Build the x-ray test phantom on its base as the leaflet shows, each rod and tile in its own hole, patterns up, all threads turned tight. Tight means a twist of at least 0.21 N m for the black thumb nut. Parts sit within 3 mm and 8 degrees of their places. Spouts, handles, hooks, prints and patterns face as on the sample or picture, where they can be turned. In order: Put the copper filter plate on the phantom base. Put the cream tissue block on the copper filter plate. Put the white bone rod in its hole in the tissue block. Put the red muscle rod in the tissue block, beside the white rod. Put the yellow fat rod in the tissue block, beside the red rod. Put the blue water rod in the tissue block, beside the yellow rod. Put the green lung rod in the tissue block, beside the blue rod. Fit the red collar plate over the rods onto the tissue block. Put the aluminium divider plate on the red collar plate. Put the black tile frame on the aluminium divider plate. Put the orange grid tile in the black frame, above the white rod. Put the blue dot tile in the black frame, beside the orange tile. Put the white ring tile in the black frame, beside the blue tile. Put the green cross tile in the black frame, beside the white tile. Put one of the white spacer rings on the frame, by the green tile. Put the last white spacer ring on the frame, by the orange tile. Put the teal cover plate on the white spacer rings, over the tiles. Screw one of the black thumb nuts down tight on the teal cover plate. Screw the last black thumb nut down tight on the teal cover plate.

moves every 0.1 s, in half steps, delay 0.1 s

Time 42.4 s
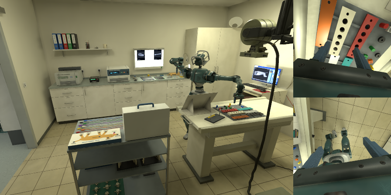C519 R628613830499600500438500579110e610572902 L778683677499600501470499595065e798618746

L542576431500512500500
L534562442499510498500
L524544457497508499500
L512526473
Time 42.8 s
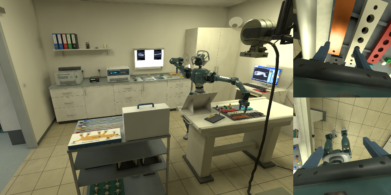C519 R628613830499600500438500579110e610572902 L787698663500600501478499598065e785622734

hold
hold
hold
hold
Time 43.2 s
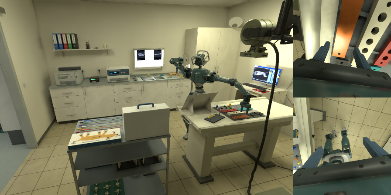C519 R628613830499600500438500579110e610572902 L788700661500600500479500598065e783623733

hold
hold
L499500498
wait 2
L500504500
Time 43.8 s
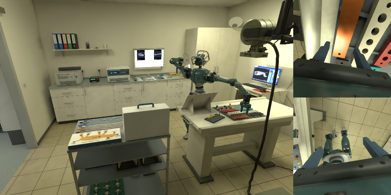C519 R628613830499600500438500579110e610572902 L788700661500600500479500598065e783623733

L497514499500502500500
L493528499
L491538500
L493544499
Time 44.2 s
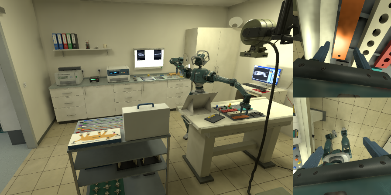C519 R628613830499600500438500579110e610572902 L787704661500600500480500598065e780625731

L495538498
L497528499
L498518501
L498510501500500500479
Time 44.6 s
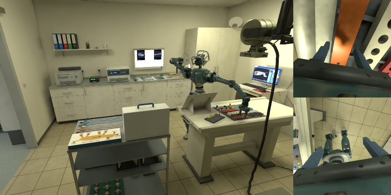C519 R628613830499600500438500579110e610572902 L786712661500600500480500598065e777628729

hold
hold
hold
hold
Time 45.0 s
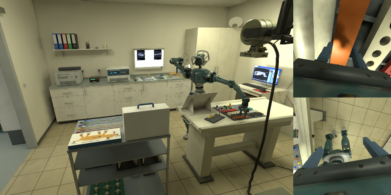C519 R628613830499600500438500579110e610572902 L786713661500600500480500598051e777628729

hold
L499496498
L495480498500500500490
L482460501500498500500
L453448501500492500500
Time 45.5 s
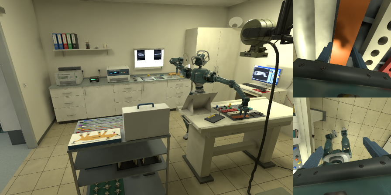C519 R628613830499600500438500579110e610572902 L784708661500600500479500598051e779626730

L423444497500486500500
L401452495500484500500
L391464497500482500500
L386472497498480501500
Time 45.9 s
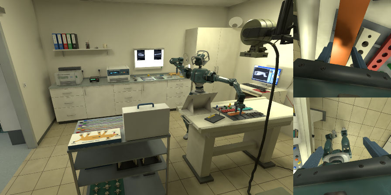C519 R628613830499600500438500579110e610572902 L764698660501600500468500595051e780623731

L384472498499480503500e466494480
L386470497501480502500e457492476
L386470497500482500500e450494475
L391472497500482500500e446494477
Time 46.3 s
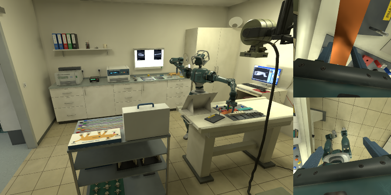C519 R628613830499600500438500579110e610572902 L739692659500600500454500589051e771622726

L398474497501482502500
L421478498499486503500
L447486500498492501500
L475492500
